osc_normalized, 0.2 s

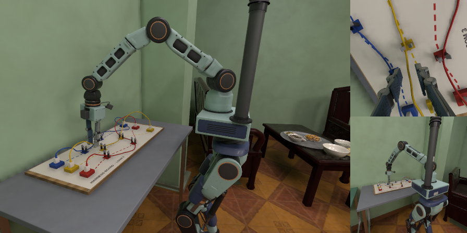R 563 279 81, 10 0 -100, -99 14 -10, 32. Base. Camera -54 883 456, 31 -90 -29, -94 -34 4

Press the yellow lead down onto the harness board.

[-0.003, 0.000, -0.021, 0.000, 0.000, 0.000, 0.54, 0.000, 0.000, 0.000]
